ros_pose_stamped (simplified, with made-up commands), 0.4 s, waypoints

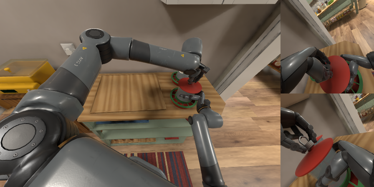R 624 -73 852, 46 85 -26, 88 -48 0, 96, tips 17 -14 121, 29 107 123, 6 101 124, -17 100 122. L 621 -69 944, -1 0 -100, -81 58 1, 22, tips 17 -28 123, 25 -67 124, 6 -67 124, -13 -41 58. Base. Head 25 49. Camera 120 33 1313, 59 27 -76, 42 -91 0
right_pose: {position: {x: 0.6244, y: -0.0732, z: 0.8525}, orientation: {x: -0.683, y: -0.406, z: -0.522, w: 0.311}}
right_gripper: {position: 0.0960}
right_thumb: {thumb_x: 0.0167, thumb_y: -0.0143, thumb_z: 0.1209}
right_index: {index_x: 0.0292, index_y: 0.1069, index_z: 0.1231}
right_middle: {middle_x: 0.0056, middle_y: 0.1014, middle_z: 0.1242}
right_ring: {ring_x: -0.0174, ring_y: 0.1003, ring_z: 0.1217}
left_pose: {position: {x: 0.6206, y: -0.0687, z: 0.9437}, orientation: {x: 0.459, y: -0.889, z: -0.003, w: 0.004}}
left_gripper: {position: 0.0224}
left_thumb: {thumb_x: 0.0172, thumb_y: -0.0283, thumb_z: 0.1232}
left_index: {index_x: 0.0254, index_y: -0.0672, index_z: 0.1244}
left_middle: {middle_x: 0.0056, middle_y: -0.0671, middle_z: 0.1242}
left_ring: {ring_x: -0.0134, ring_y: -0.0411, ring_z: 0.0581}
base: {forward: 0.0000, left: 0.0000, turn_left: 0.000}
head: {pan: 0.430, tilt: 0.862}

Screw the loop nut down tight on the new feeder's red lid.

right_pose: {position: {x: 0.6248, y: -0.0730, z: 0.8499}, orientation: {x: -0.683, y: -0.406, z: -0.522, w: 0.311}}
right_gripper: {position: 0.0876}
right_thumb: {thumb_x: 0.0136, thumb_y: -0.0004, thumb_z: 0.1227}
right_index: {index_x: 0.0283, index_y: 0.0879, index_z: 0.1277}
right_middle: {middle_x: 0.0056, middle_y: 0.0966, middle_z: 0.1252}
right_ring: {ring_x: -0.0173, ring_y: 0.0955, ring_z: 0.1226}
left_pose: {position: {x: 0.6214, y: -0.0696, z: 0.9444}, orientation: {x: 0.116, y: -0.993, z: 0.001, w: 0.004}}
left_gripper: {position: 0.0078}
left_thumb: {thumb_x: 0.0174, thumb_y: -0.0389, thumb_z: 0.1204}
left_index: {index_x: 0.0244, index_y: -0.0602, index_z: 0.1224}
left_middle: {middle_x: 0.0056, middle_y: -0.0611, middle_z: 0.1222}
left_ring: {ring_x: -0.0132, ring_y: -0.0412, ring_z: 0.0580}
base: {forward: 0.0000, left: 0.0000, turn_left: 0.001}
head: {pan: 0.425, tilt: 0.860}
